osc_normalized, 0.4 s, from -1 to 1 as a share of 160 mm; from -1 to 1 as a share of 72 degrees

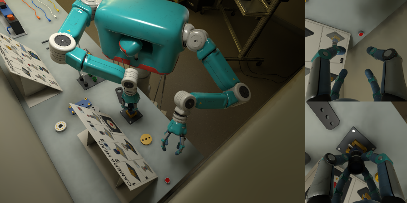R 319 60 95, 0 0 -100, 58 81 0, 30, tips 0 -22 123, 23 0 123, 0 22 123, -22 0 123. L 489 321 162, 65 6 -76, -54 73 -41, 60, tips 0 37 123, 37 0 123, 0 -37 123, -37 0 123. Base. Camera 797 275 920, -55 -12 -83, -32 94 8

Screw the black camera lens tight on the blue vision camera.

[-0.003, -0.002, -0.002, 0.000, 0.001, -0.405, 0.80, 0.000, 0.081, -0.038, -0.117, 0.000, -0.058, 0.000, -0.110, -0.060, 0.118, 0.000, -0.057, 0.000, 0.000, 0.000, 0.000, 0.000, 0.000, 0.05, 0.000, 0.000, 0.000, 0.000, 0.000, 0.000, 0.000, 0.000, 0.000, 0.000, 0.000, 0.000, 0.000, 0.000, 0.000]
